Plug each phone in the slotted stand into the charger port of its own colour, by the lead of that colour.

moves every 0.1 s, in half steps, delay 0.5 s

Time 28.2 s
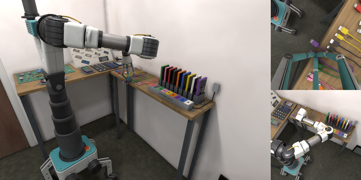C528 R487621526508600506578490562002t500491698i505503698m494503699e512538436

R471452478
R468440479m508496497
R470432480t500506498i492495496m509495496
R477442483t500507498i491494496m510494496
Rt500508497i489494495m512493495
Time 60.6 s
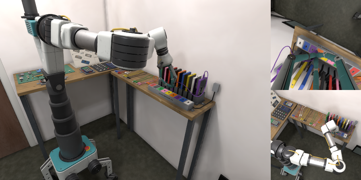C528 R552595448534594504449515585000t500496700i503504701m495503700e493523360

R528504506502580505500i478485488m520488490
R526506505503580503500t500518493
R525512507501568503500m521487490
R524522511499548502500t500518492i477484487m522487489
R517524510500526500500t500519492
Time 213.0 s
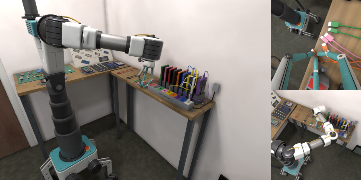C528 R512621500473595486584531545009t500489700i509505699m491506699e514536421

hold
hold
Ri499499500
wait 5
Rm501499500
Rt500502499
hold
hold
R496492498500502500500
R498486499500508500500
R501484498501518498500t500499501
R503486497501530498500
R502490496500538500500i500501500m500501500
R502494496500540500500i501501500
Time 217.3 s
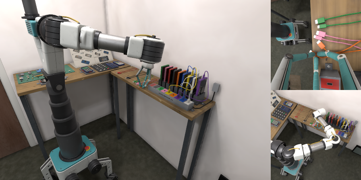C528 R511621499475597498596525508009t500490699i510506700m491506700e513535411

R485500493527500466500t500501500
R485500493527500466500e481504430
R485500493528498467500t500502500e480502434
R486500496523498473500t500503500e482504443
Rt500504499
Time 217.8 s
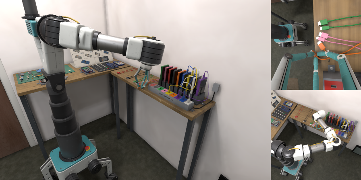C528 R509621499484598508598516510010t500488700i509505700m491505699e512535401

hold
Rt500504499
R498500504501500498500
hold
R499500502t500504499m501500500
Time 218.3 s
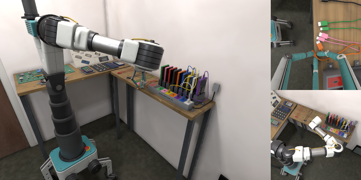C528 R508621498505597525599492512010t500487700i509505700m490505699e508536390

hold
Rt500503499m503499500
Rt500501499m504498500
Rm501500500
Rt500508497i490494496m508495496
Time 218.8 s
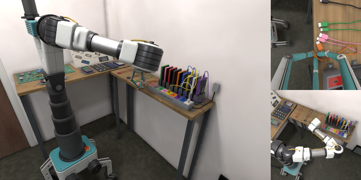C528 R508621498507596526599490512010t500488700i509506700m490505699e508536389

hold
hold
hold
hold
hold
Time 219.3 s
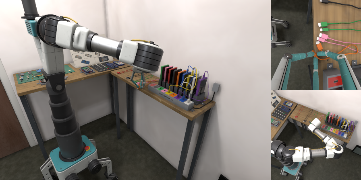C528 R508621498507596527599490512008t500488699i508505699m492504699e508537389

hold
R499498502
R498488499
R495476498
R496458498
R496444498t500505499m506497498
R499436502t500506498i493495497m508496497
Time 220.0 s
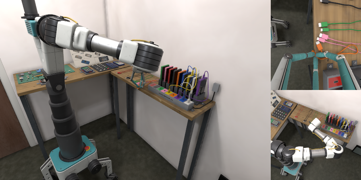C528 R508621498507596527599490512002t500490699i505503698m494503698e508537389

R501436503t500507498i491494496m509495497
R500452504t500509497i490493495m510494495
Rt500510497i488492495m512493495
Rt500511496i487491494m513493494
Rt500512496i485490493m514492493
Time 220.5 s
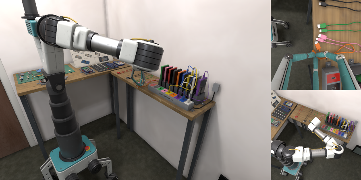C528 R508615498507596527599489511000t500493698i505503698m495503698e508534388

Ri484490492m514492493
hold
hold
hold
hold
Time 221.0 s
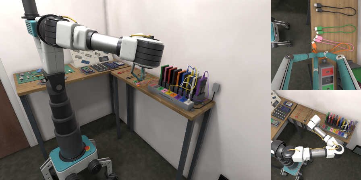C528 R508608499507596527599489512000t500495698i505504699m496503698e509532388

hold
hold
R497462501496492498500
R498420504494484495500
R499368506490472493500e511440518
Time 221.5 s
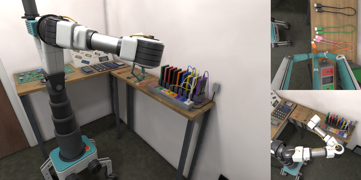C528 R508608499507596527599489512000t500495698i505504699m496503698e509532388

R499336508488466492500
R500314509484460491500
R499304508484458491500t500512496i483489492m515490493
R499300508483456490500t500513495i482488491m517490492
R497300507483456490500t500514495i480487490m518489491e506412555
R497302501483456490500t500516493i478486488m521487489e500408557
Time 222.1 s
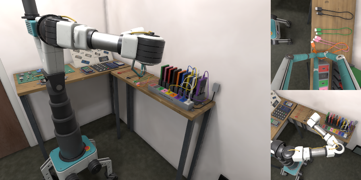C528 R508594499507597524597487522000t500495698i505504699m496503698e510524391

R496314489483458490500t500514495i480487490m518489491e493406545
R492358450485466493500t500511496i484489492m514491493e483422490
R489414409491478496500e475452434
R491470375t500512496i483488491m515490492
R499506361498494499500t500514495i481487490m518488491
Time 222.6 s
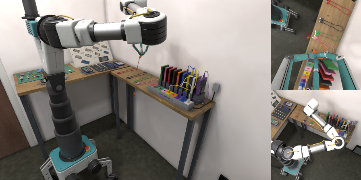C528 R509554500508598515584485551000t500495698i505504699m496503698e512506403

R520552364494482504500t500516493i479486488m520487489
R542580374489466510500t500497502i500499501m498500502
R561600385485454513500t500500502i498498501m501499502
R576608396483446514500
R590610409483442514500t500504500m504498500
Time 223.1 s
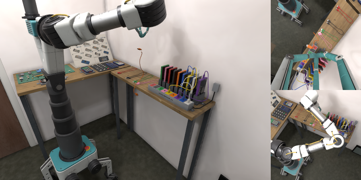C528 R508533485510599510572486567000t500496697i503503698m496503698e508498391

R599604427485438513500t500505498i492495497m507496497
R588576457499448506500t500506498m508496497
R553540480
hold
hold
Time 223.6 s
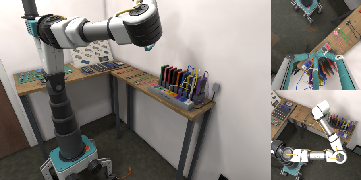C528 R519551459501600504552496585000t500494700i505503701m494503701e501511372

R499496502499498497500
hold
hold
hold
R477524492500502500500
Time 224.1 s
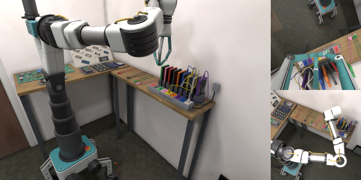C528 R532563452495600502528500596000t500495700i505503701m495503700e500515369

R457554483500504500500
R434588472500506500500
R422608469501508498500t500505498m507496497
R420626472499508497500
R424638479498508499500
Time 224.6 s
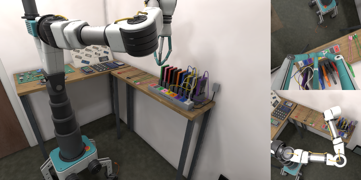C528 R532564452496600501527500596000t500495700i505503701m495503700e500515369

R435648488500508500500
R446654497500508500500
R455660506501508498500t500504498
R462662511501508498500
R464664512501508498500
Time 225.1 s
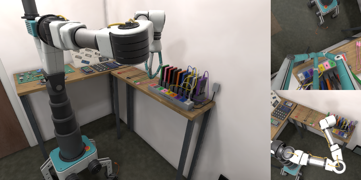C528 R518587446497600501532500595000t500495699i505503701m495503700e492519359

R466664513501510498500m506496497e523538532
R466666511501510498500e526544540
R471664511501508498500e527550547
R474666510501508498500e525560551
R476666509501508498500e523568556
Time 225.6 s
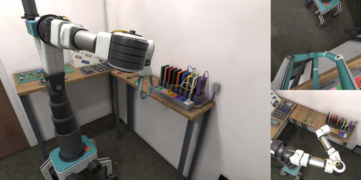C528 R509620447497600500538501593000t500494699i505503701m495502700e493525360

R477666507502508496500e517576558
R477666507500508496500e512582560
R477666507502510496500e506588564
R477666507501510498500i493495496
R479664508501508498500
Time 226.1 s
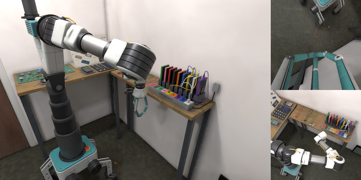C528 R504656449498600500544501590000t500494699i504503701m495502700e499537370

R479660508501508498500
R481640507501506498500
R484612506501506498500
R491568505
R495532502i494496497
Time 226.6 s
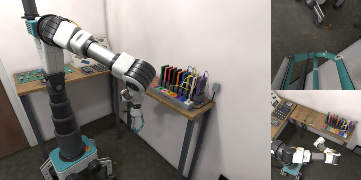C528 R500691451499600500550501587000t500494699i504502700m495502700e501555384

hold
hold
hold
Rt500504499m505497498
Rt500491503i506503502m494504502
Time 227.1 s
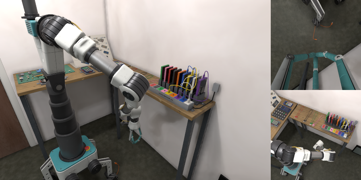C528 R497713452499600500553500585000t500494699i505502700m495502700e497570393

Rt500465507i528515506m472516506
Rt500430505i563536505m437536505
Rt500437501i568540498m432539498
Rt500454494i549529492m451529492
Rt500475493m479513493
hold
Rt500495498i501501499m499501499
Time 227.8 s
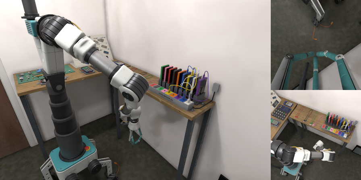C528 R497713452500600500553500585042t500469705i523512705m477512705e496570393

R497498501498502499500t500503500i497499500m503499500e504498506
R497502501498514499500t500509500i492496500m508496500e500502504
R497504501500530500500t500512500i489494500m511494500
R498508499500540500500t500512500i490494500m510494500
R497508501500544500500t500512500i490494500m510494500
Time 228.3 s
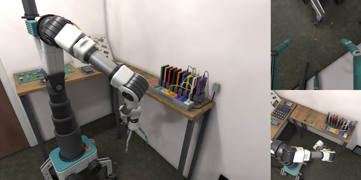C528 R497713452500600500553500585175t500404699i584548699m416548700e496570393

R497510501501544498500t500512500i490494500m510494500
R497510501501546498500t500512500i490494500m510494500
R498510499500546500500t500512500i490494500m510494500
R497510501500546500500t500512500i490494500m510494500
R499508502500544500500t500512500i490494500m510494500e492512503
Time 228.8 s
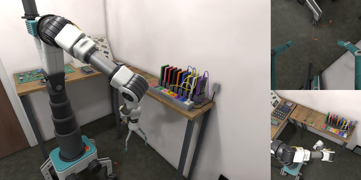C528 R497714452500600500566500575150t500419700i571541700m429541700e495571393

R497508501498544499500t500512500i489494500m510494500
R500508500498544499500t500512500i489494500m510494500
R497510501500546500500t500512500i489494500m510494500
R497510501501546498500t500512490i490494495m510494497
R499510502501546498500t500512480i490494485m510494488
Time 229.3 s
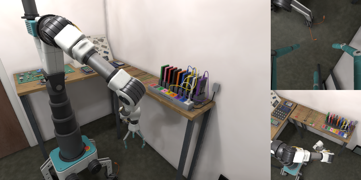C528 R497717452499600500587500550111t500439699i554531699m446531700e493575392

R498510499500544500500t500512470i490494474m510494478
R500508500500544500500t500511479i490494475m510494473
R498508499498544499500t500511489i491495484m509495481
R499508502499542497500t500510498i491495494m509495491e491512500
R497506501500530500500t500505500m508496498
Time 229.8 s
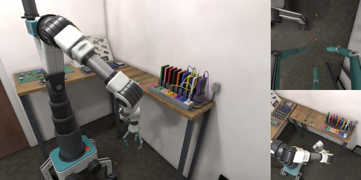C528 R497719453500600500598500519070t500460693i536521696m463522698e490578392

R497502501500518500500t500504500i495497499m505497499
Rt500501499i499499499m501499499
Rt500505498i496497498m504498498
Rt500501500i499499500m502499500
Rt500503499i496498499m504498499
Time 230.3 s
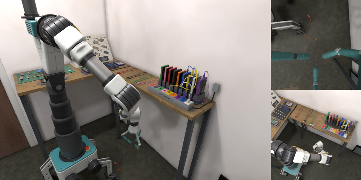C528 R497721453500600499599500488033t500479667i520512668m479512668e488581392

Rt500499501i500501501m500500501
R497504501e492512494
R498512499e487526490
R498524499e483540488
R498532499e483548488
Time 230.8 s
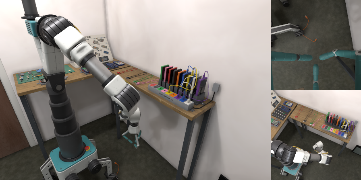C528 R497722453499600499598500483022t500483667i515508666m485509667e488581392

R498540499e485556489
R496548498e485564489
R496556498e484570491
R496566498e482574496
R498562499e486570496
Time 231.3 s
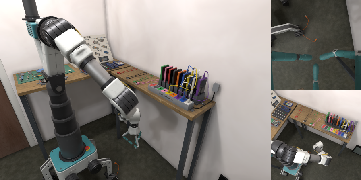C528 R497725453499600499599501483022t500482667i515509667m485509667e485587391

R496558498e489566495
R498552499e494562495
R496552498e494562495
R498550499e496560494
R498552499e498560495
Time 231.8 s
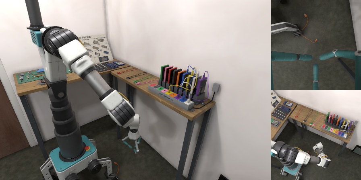C528 R496738452499600499599501483022t500482667i515509667m485509667e482601389

R496554498e497562497
R496552498e497560497
R496554498499500502500e496560498
R498550499e497560497
R498550499e499560497
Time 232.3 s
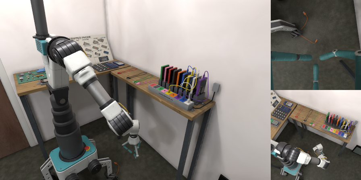C528 R496749452499600499598501483022t500482667i515509667m485509667e481614388

R498552499e497560497
R499552497e499558497
R497552497e499558497
R496550498e499556497
R496550498e499556497
